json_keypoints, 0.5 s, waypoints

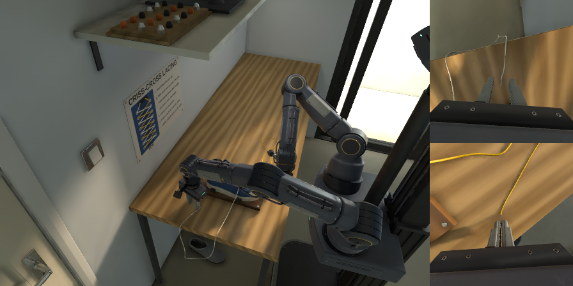R 311 -145 34, -2 -29 -96, -56 -79 25, 2. L 654 133 78, 0 0 -100, 92 -39 0, 30. Base. Camera 363 818 1047, 21 -73 -65, -96 -28 0
{"right": {"points": [313.5, -109.9, 149.1, 317.5, -136.0, 31.5, 305.1, -153.7, 37.2]}, "left": {"points": [653.9, 132.6, 197.9, 676.9, 123.0, 77.9, 631.2, 142.2, 77.9]}, "base": [0.0, 0.0, 0.000]}

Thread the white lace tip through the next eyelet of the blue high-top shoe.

{"right": {"points": [311.1, -103.9, 147.2, 322.4, -118.0, 25.9, 294.5, -157.9, 38.4]}, "left": {"points": [654.0, 132.4, 197.5, 677.0, 122.8, 77.5, 631.2, 142.1, 77.4]}, "base": [0.0, -0.1, 0.000]}
